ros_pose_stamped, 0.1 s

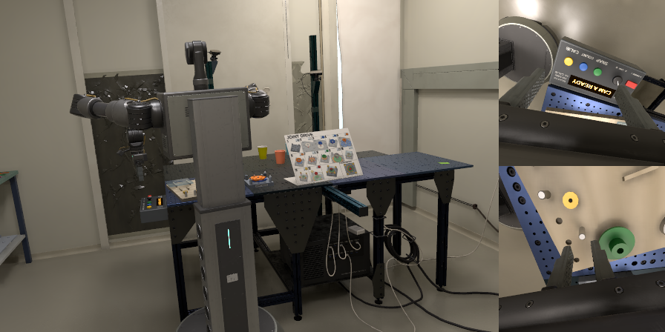R 417 -173 103, 0 0 -100, 100 -5 0, 27. L 413 265 148, 0 0 -100, 100 0 0, 102. Base. Camera -1632 426 574, 92 -34 -20, -36 -93 -7
right_pose: {position: {x: 0.4173, y: -0.1727, z: 0.1026}, orientation: {x: 0.724, y: 0.690, z: 0.000, w: 0.000}}
right_gripper: {position: 0.0267}
left_pose: {position: {x: 0.4125, y: 0.2652, z: 0.1480}, orientation: {x: 0.707, y: 0.707, z: 0.000, w: 0.000}}
left_gripper: {position: 0.1015}
base: {forward: 0.0000, left: 0.0000, turn_left: 0.000}

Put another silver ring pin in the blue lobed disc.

right_pose: {position: {x: 0.4175, y: -0.1726, z: 0.1044}, orientation: {x: 0.721, y: 0.693, z: 0.000, w: 0.000}}
right_gripper: {position: 0.0207}
left_pose: {position: {x: 0.4125, y: 0.2650, z: 0.1481}, orientation: {x: 0.707, y: 0.707, z: 0.000, w: 0.000}}
base: {forward: -0.0002, left: 0.0000, turn_left: 0.000}
